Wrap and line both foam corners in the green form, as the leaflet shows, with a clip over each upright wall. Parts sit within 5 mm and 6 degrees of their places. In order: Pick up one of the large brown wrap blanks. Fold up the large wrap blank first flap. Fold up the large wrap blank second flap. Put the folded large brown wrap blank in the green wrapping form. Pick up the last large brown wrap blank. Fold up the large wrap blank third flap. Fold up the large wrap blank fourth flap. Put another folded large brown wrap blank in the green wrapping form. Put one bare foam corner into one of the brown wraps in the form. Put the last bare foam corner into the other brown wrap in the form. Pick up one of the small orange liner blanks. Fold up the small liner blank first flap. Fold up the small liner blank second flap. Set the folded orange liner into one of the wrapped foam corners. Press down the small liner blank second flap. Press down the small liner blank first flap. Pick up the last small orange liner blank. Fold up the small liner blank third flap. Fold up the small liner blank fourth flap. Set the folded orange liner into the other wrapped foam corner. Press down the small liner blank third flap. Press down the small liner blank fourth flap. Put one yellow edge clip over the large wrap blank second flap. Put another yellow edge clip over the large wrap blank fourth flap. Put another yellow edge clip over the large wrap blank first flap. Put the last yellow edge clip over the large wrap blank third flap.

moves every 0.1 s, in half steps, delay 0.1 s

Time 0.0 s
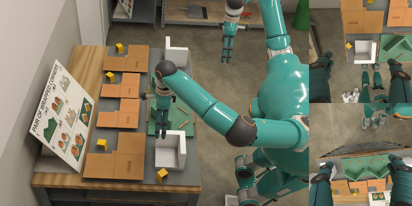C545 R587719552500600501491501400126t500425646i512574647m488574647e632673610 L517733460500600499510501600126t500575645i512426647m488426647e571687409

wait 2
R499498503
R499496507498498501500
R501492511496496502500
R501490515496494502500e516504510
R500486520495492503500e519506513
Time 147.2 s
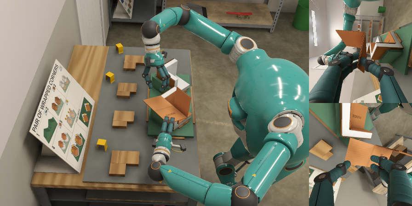C545 R513738512515589457574461445047t500468646i512532647m488532647e541706598 L527749473522500598500600500000t500506644i512493646m488493646e578733379

R502574513480524476500 L511500508
R502568499483510484500e508536523 L504500505
R505550487489502492500e502522508
R511524477
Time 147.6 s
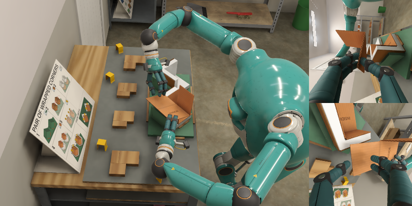C545 R514751515519579442550441437048t500467646i512532647m488532647e546714608 L530749475522500598500600500000t500506644i512493646m488493646e578733378

R515504475
R511486486504500503500
R506472495509502505500
R505450497515502508500
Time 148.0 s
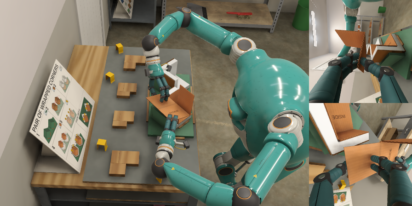C545 R516753510520579441550441437048t500467646i512532647m488532647e545715607 L530749475522500598500600500000t500506644i512493646m488493646e578733378

R508436494519504513500
R512430483523504516500
R518432474526504517500
R521436461530506517500
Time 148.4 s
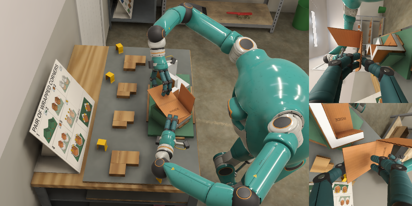C545 R518739509509589455553457427050t500465646i512532647m488532647e543702600 L530749475522500598500600500000t500507645i512494645m488493646e579733378

R528444451534506519500t500503499
R533460443537508522500 Li500523487
R536474436537508522500t500503499
R539490433528506518500
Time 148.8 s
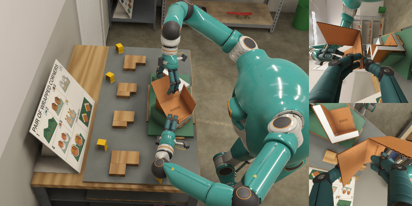C545 R523729500496597475554481418049t500466645i512532647m488532647e540691585 L530749475522499598500600501000t500508646i512495645m488493646e578733378

R540504435519504513500 Lt500469480
R537518438
R533530443t500503500e499492443
R521542446500500500500
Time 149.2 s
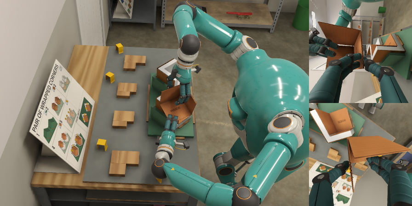C545 R531730486485599491552500414049t500466645i512532647m488532647e540684565 L530749475522499598500600501000t500508646i512495645m488493646e578733378

R507546450 L500500500
R499538461t500503500
R497526475
R498512487
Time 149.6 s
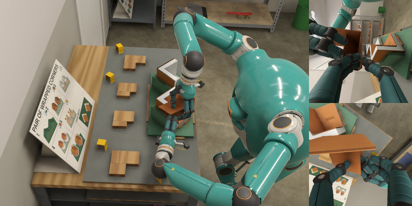C545 R534738476485599492552500414048t500467645i512532647m488532647e539686555 L530749475522500598500600500000t500507645i512494645m488494646e578733378

R500506496
hold
Rt500504500
hold
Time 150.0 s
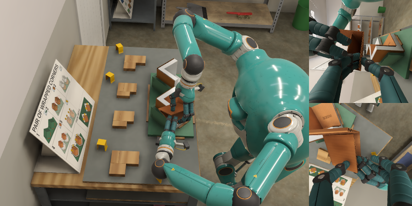C545 R533740475485599492551501414049t500466646i512532647m488532647e539686554 L530750475522500598500600500000t500507645i512494646m488494646e579733378

hold
hold
hold
Rt500505500
Rt500505499
hold
Rt500505499
Rt500505499
hold
hold
Rt500505499
hold
hold
Rt500506500
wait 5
Rt500505499
hold
hold
hold
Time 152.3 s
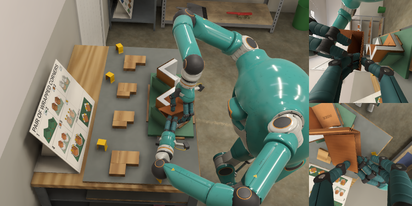C545 R533740475485599492551501414048t500467646i512532647m488532647e538686554 L530750475522500598500600500000t500507645i512494646m488494646e579733378

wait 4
R500500500
R501490511t500505499
R503474525
R497458546t500503499
R485448562501500497500
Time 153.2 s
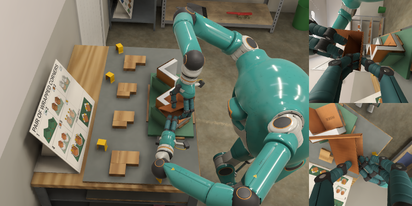C545 R534736478485598491552500414044t500471645i512532647m488532647e539685556 L530749475522500598500600500000t500507645i512494646m488493646e578733378

R469454575507500488500t500499500
R458466580512500479500t500497501
R460480565513500481500t500496501
R472490544511500486500t500496501
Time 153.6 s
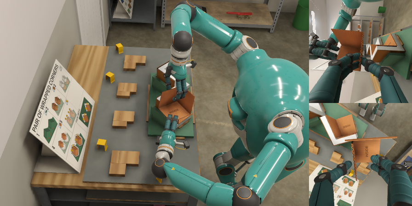C545 R527727494495600496552499414045t500470645i512532647m488532647e540684568 L530749475522500598500600500000t500507645i512494646m488493646e578733378

R488496521
hold
R500500500502500499500
hold
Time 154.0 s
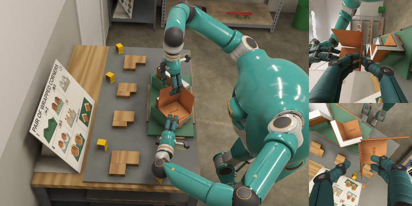C545 R525726499500600500552500415048t500467646i512532647m488532647e540685570 L530749475522500598500600500000t500507645i512494646m488493646e578733378

R500500500500500500500
Rt500504500i500495500m500495500
R503504501497500504500t500505500 Lt500470480m500525486
R504508503496498506500t500505500i500495500m500494500
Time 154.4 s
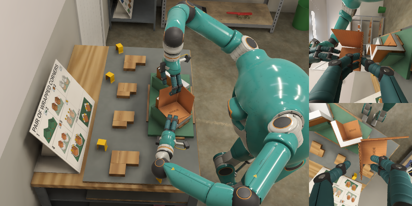C545 R525726499500600500552500415045t500468646i512530647m488530647e540685569 L530749475522500598500600500000t500507645i512494646m488493646e578733378

R504510505496498506500t500505500i500494500m500494500
R504508505496500506500t500505500i500495500m500494500
R502506504497500504500t500505500i500495500m500494500
R501506502497500504500t500505500i500494500m500494500
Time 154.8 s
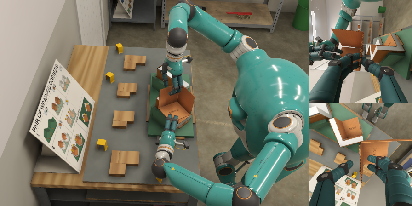C545 R525728500495600497553500415031t500475646i512523647m488523647e540686573 L530749475522500598500600500000t500507645i512494646m488493646e578733378

R501504502t500505500i500495500m500494500
Rt500505500i500494500m500494500
Rt500505500i500494500m500494500
Rt500505500i500494500m500494500
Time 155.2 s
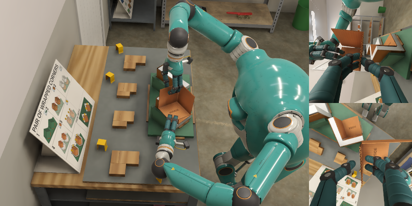C545 R526729500494600496553500415020t500480646i512518647m488517647e540686574 L530749475522500598500600500000t500507645i512494646m488493646e578733378

Rt500505500i500494500m500494500
Rt500505500i500494500m500494500
Rt500505500i500494500m500494500
Rt500505500i500494500m500494500
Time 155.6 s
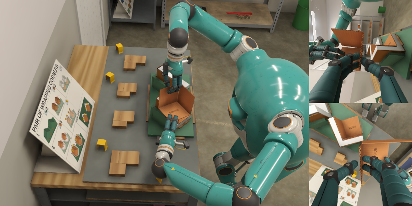C545 R526729500494600496553500415006t500487646i512511647m488510647e540686574 L530749475522500598500600500000t500507645i512494646m488493646e578733378

Rt500505500i500494500m500494500
Rt500505500
Rt500506497i500495497m500494497
Rt500519489i500486492m500485491
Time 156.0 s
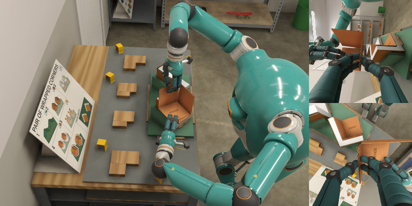C545 R526729500494600496553500415000t500489646i512507648m488507648e540686574 L530749475522500598500600500000t500507645i512494646m488493646e578733378

Rt500529480i500477486m500476485
Rt500531479i500476486m500475485
Ri500476486m500475485
hold
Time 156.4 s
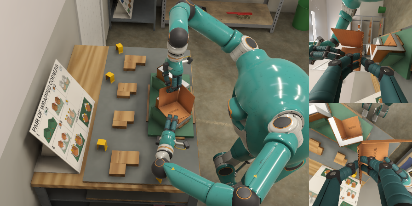C545 R526729500494600496553500415000t500492645i512506646m488505646e540686574 L530749475522500598500600500000t500507645i512494646m488493646e578733378

Lt500477486i500519490m500520490
L499500498t500492496i500507497m500507497
L498500496t500501500i500499500m500499500
L500500496t500502500i500498500m500498500
L500500496t500503500i500497500m500497500
Lt500504500i500496500m500496500
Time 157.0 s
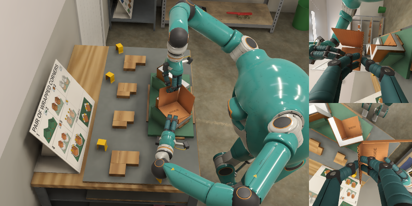C545 R526729500494600496553500415000t500492645i512506646m488505646e540686574 L529749475522500598500600500001t500509645i512492647m488491647e579733378

L497500495t500508500i500492500m500492500
L496500482m500494500
R501500502500498500500 L492500464
R504500514502490499500 L486500434m500498500
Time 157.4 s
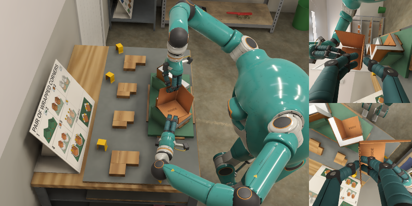C545 R526729500494600496553500415000t500492644i512506646m488505646e540686574 L529749473522500598500600500014t500516645i512486646m488485646e579732378

R507500530502478499500 L482500416
R513500551504462498500 L485500427
R517498569504448498500 L490500451
R520498579504442498500 L494498478
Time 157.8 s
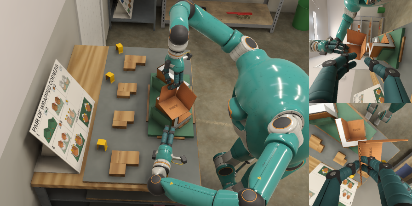C545 R528729508495600497570501429000t500492644i512506646m488505646e542688584 L525749456522500598500600500017t500518645i512483646m488483647e582732375

R519500582505440497500 L497500495
R519500582505440497500 L500500500
R520500579505440497500
R520500579505440496500e535512565
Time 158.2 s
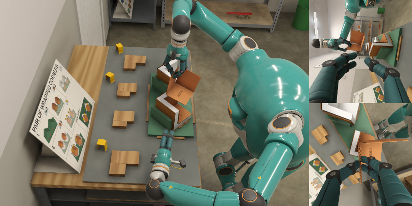C545 R531729524497600498592502461000t500492644i512506646m488505646e545692595 L525749454522500598500600500018t500518645i512483646m488483647e582732376

R521500581505440496500
R521500581503440496500
R518500580503440496500
R518504580505440496500
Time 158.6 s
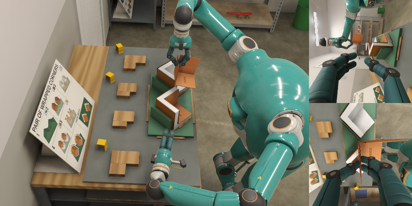C545 R536729542500600500600500506000t500492644i512506646m488505646e554695610 L525749454522500598500600500018t500518645i512483646m488483647e582732376

R520514579502440495500
R518538576502442495500
R517564569503446496500
R514586553501460497500
